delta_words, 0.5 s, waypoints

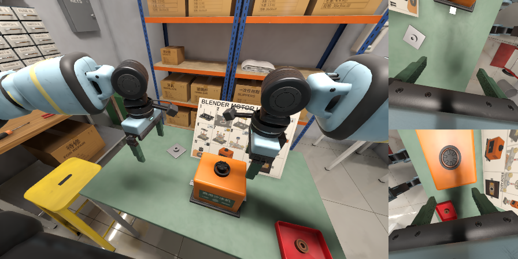R 158 305 223, 0 100 0, 30 0 95, 76. L -139 308 293, 1 100 -1, -30 0 -96, 107. Base. Head 12 40. Camera 1343, 0 64 77, 100 0 0

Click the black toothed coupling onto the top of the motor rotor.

R right 100 up 1 near 48 tipnear 1 open 30 L right 0 B500500500
